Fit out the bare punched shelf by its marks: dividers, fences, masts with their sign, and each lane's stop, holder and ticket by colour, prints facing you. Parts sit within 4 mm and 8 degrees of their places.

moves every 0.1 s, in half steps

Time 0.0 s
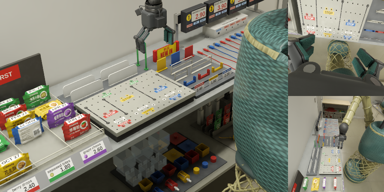C532 R501679629500600500585500553112e603560646

hold
B500500506
B500500521
R498500498 B500500539
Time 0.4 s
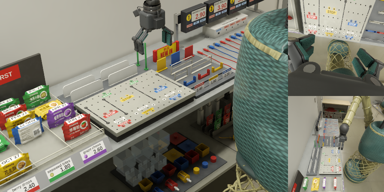C532 R498679624500600500583500556112e601560646

B500500552
B500500555
R498500498 B500500548
B500500533
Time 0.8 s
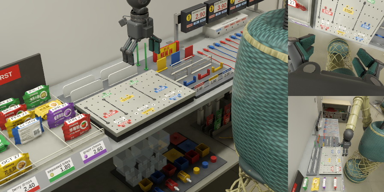C532 R488679606500600500573500568112e586560643

R502498502
R503498505
hold
hold
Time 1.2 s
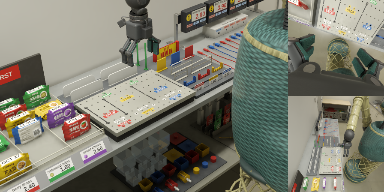C532 R488679605500600500572500569112e584560643

hold
hold
hold
R499500504500498500460
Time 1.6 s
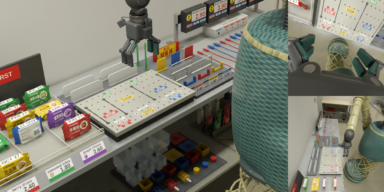C532 R488679605500600500572500569112e584560643

R495506519500490500460
R489514541500480500460
R482526572500466500460
R475534599500454500460e486552593
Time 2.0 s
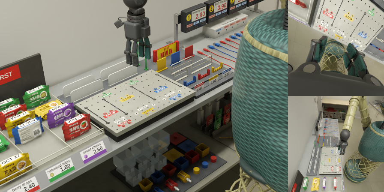C532 R485683617500600500558500582055e583564651

R471538613500446500473e488564608
R471540615500444500500e491566602
R471540615500444500500e494568594
R469540614502444500500e495572588
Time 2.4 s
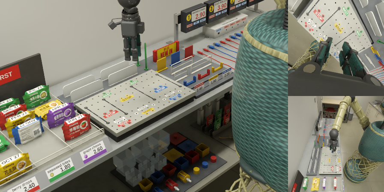C532 R479691641501600499520501598032e581578673

R468540616502444502500e498574583
R470540617502444502500e499574577
R471538615502444500500e498574571
R471540613502442500500
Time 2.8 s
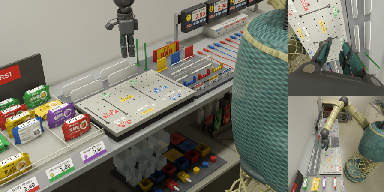C532 R472699666500600500478500598032e580595690

R469546612502444500500
R470550608502448502500
R474554593502454502500e493572543
R479558576502462500500e490568535
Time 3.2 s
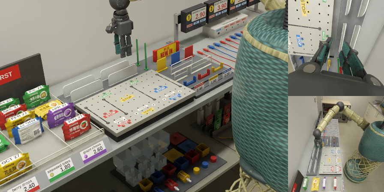C532 R466711688500600500444500583032e579611701

R484566556502472500500e486560524
R490568535500482500500
R495562517500490502500
R497546506502496502500
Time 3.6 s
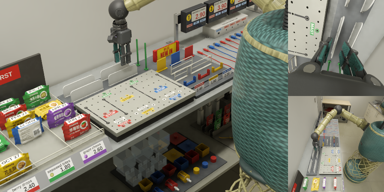C532 R464725695500600499435501576032e576622705

R500526500
R498508498
hold
hold
R500498500
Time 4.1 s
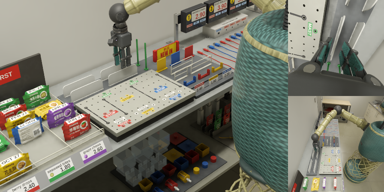C532 R464727695500600500435500576032e575623705

hold
hold
R500498498
hold
R500498500
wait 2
R497514495
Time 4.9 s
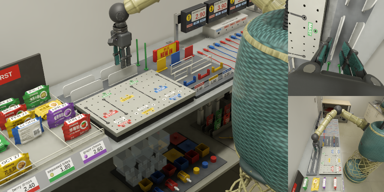C532 R464727695500600500435500576032e575623705

R493532493498498500500e487524504
R495548495e485532506
R498556500e483530503
R500544498e489526504
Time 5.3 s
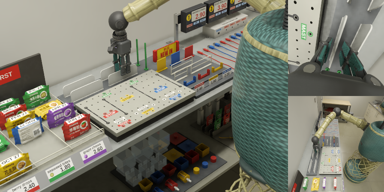C532 R463737695500600499434501575032e572628706

R501526496500500500468
R500512498
hold
hold
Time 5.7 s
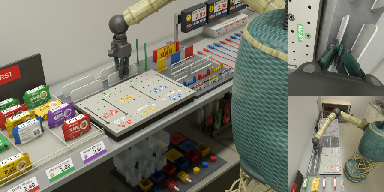C532 R463740694500600499434501575003e571631706

hold
hold
R500494500
R500476500
R503454496500496500500
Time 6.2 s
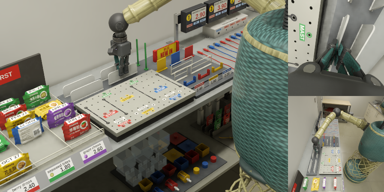C532 R463736694500600499434501575003e572629706

R510436479500480500500
R519430461500462500500e528466503
R527440448500446500500e532470505
R532462442500438500500e527480507
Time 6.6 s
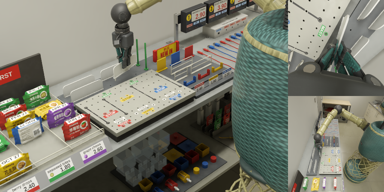C532 R468723686500600500414500551003e577622706

R533476439500436500500e521488508
R533482439498436498500e519496509
R533486439498436498500e515498507
R533488437498436500500e513498506
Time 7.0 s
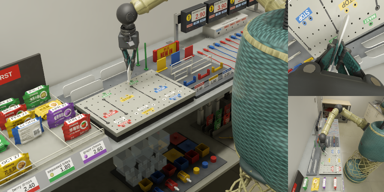C532 R475720672500600500400500505003e581620707

R533490439500436500500e511500506
R533494439500436500500e511504508
R530500440498438500500e505506505
R528504444498442500500e501506504
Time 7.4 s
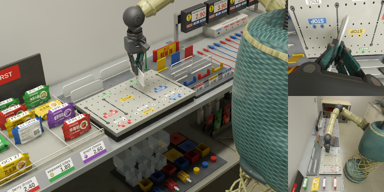C532 R482719660500600500409500459003e584620709

R527510450500448500500e497512504
R523518457500456500500e495516505
R515530470498472498500
R507536485498484500500
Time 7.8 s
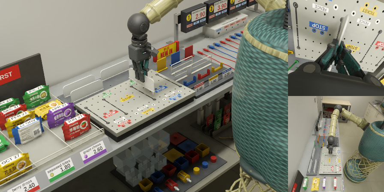C532 R486724652501600500424500435003e582623709

R503526492
R503510496500498500500
hold
hold
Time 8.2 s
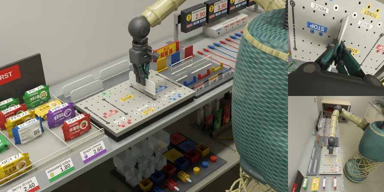C532 R487726651500600499425500434003e582624710

hold
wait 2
R500500502
hold
R500500500
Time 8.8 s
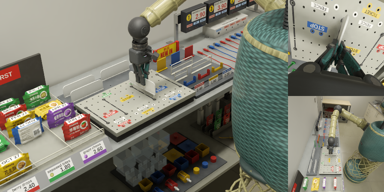C532 R486726651500600499425500434003e582624710

hold
hold
R500502498
R500506498502500500500
R500508498
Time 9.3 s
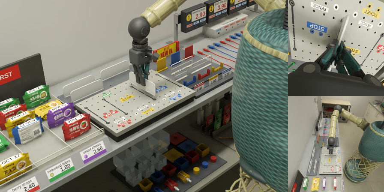C532 R487727651500600500425500434003e581624709

R500508498
R500508500
R500510500
R500510500
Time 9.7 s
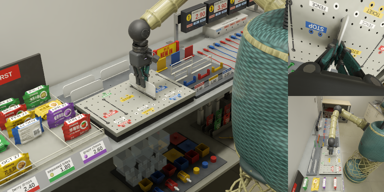C532 R486729651500600500425500434003e580625709

R500508498
R500508500e498508502
R500510500e498510502
R500510500e498508502
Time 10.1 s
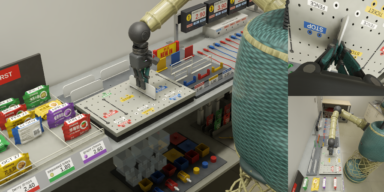C532 R487731651500600500425500434003e580626710

R500508500e498506502
R500506500
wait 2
R500500500
hold
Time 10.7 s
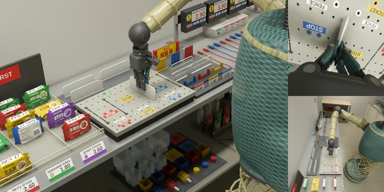C532 R487732651500600500425500434003e580627710

hold
hold
R500500500500500500510
R500500500500500500506
hold
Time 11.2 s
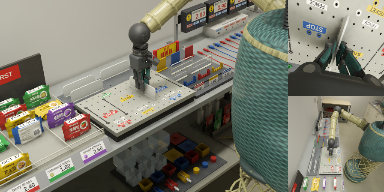C532 R487732651500600500425500434012e580627710

hold
R500492498500500500520
R500474498
R500448500
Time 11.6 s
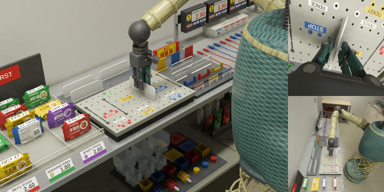C532 R487729651500600500425500434032e580626710

R498420500502502500500e519462493
R488412500502510500500e514462490
R465432504500526500500
R440460508498542500500
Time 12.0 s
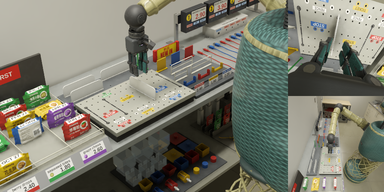C532 R482713652500600500417500444032e582618707

R423488513500556498500
R416504514500562500500e441502464
R414512514500562500500e439512465
R416518514500562502500e437514463
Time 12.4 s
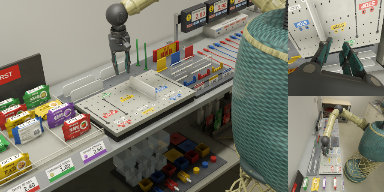C532 R464713655501600500401501486032e570618700

R416522514502564502500e438512459
R415524512502564502500e436520459
R414524514500564500500
R416526514500562500500
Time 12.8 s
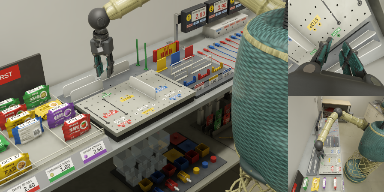C532 R446718658501600499406502533032e557622691

R416528514502562502500
R421530513502558502500e441538456
R431530511502552502500e448540461
R445534511502542502500e457536466
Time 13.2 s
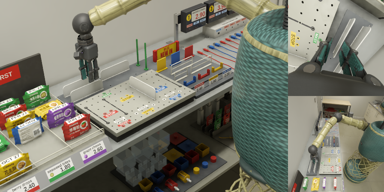C532 R430725661501600499427501568032e544629681

R463536506502528502500e467532476
R479532503500516500500
R494520501
hold
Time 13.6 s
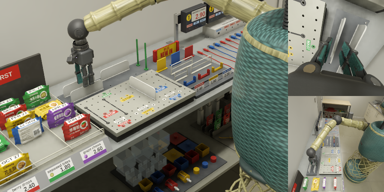C532 R426730661501600499434502575032e539635677

R502500500502500502500
hold
hold
R498510500
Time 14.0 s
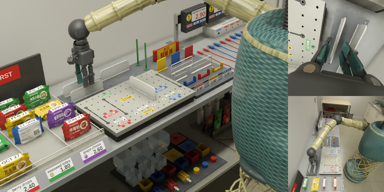C532 R426730661500600500434500575032e539635677

R500522500
R500536500
R500540500
R500534500
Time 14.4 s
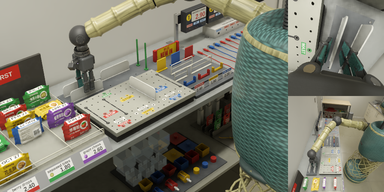C532 R426737661500600499434501575032e538638677

R500524500500500500468
hold
hold
hold
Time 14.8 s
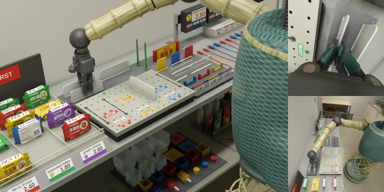C532 R426740661500600499434501575003e537640677

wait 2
R500496500
R500478500
R501454496500496500500e510480504
R508436477502480500500e514466502
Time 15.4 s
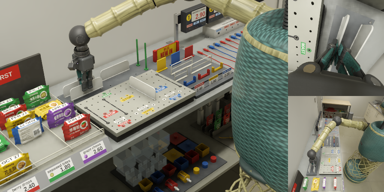C532 R426735661500600499433500574003e538637677

R515432458502462500500
R518442440500446500500
R520460430498438500500
R522478429500436498500e506488501
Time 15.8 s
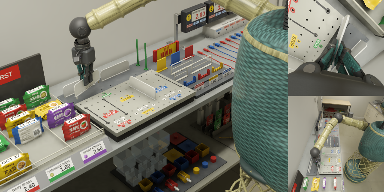C532 R429723649499600500411500546003e541629677

R522482429500436498500
R522486431500436498500
R522488429498436500500
R522494427498436500500e500502500
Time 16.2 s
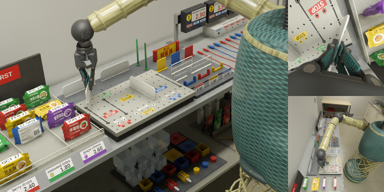C532 R434720634500600500400500499003e541627676

R522498431500436500500e496508499
R522500431500438500500e492510497
R521502435500442498500
R518512442498448498500
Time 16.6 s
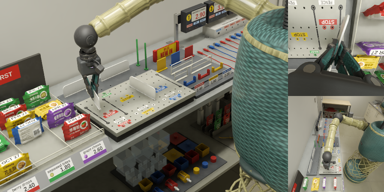C532 R439720620500600501411500454003e540628675

R514520452498456500500
R510532467500470500500
R507536481500484500500e492524501
R504526490
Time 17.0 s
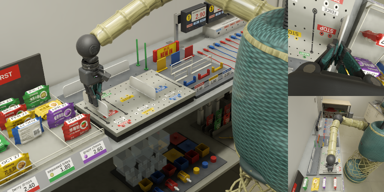C532 R441726612500600501425501434003e537632674

hold
R500498502500500500500
R500498500
hold
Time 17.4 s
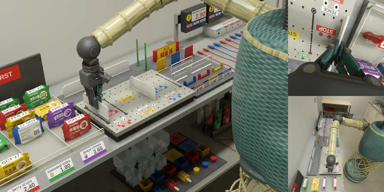C532 R441727612500600500425500434003e537633674

R500504500
R500508500
R500510500
R500508500
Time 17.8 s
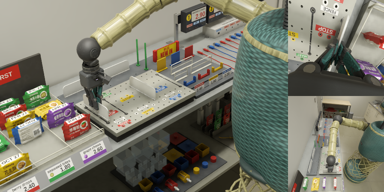C532 R441729612500600500425500434003e537633674

R500508500
R500510500
R500510500
R500510500
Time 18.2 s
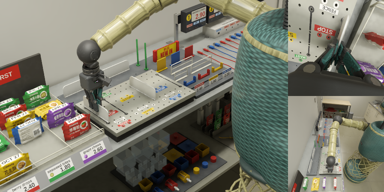C532 R441731612500600500425500434003e536634674

R502508500
R502508500
hold
hold
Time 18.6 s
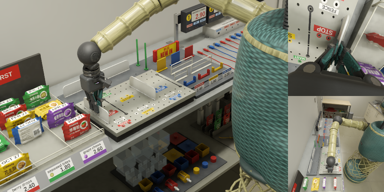C532 R441732612500600500425500434003e536635674

R500502500500500502510
R500502500500500502506
R500502500500500500500
hold
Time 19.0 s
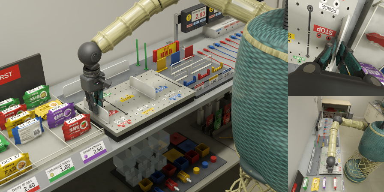C532 R441733612500600500425500434012e536635674

R498496498500500500520
R500478498
R500454500e510480504
R500424502e514468502
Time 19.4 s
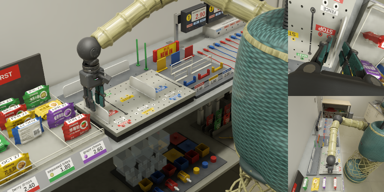C532 R441726612500600500425500434032e537633674

R497410506500504500500e518458501
R489422527500520500500e516462501
R479450551500538500500e513476504
R470480572500552500500e507492505
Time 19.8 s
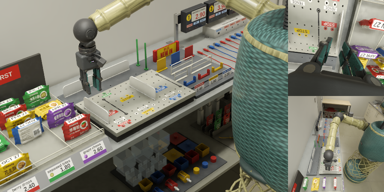C532 R438712619500600500414500450032e541625675

R466500582500560500500e503504507
R463512585500564500500
R466518583500562500500
R466520583500562500500
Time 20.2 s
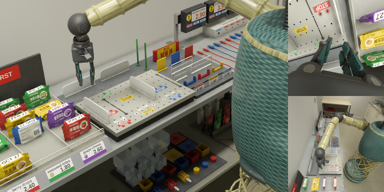C532 R430714638500600500400500495032e541627676

R465522585500562500500e491522503
R465522585500562500500e489528502
R465524585502562500500e486530498
R464526583502562500500
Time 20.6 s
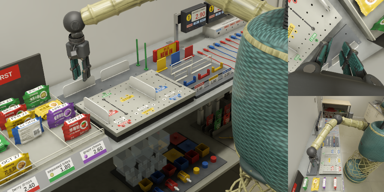C532 R424719654501600499406501535032e538633676

R464526579502560500500
R470528570502554500500
R476530559502546502500
R483534542502532502500
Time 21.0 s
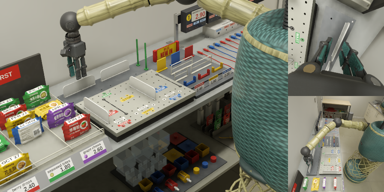C532 R417726671500600499430501572032e534640673

R490536525502518500500
R494524509e498524502
Re501510504
hold
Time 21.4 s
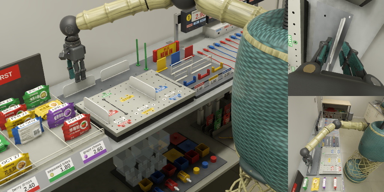C532 R416730673500600500434500575032e533645673

hold
hold
hold
R502510500
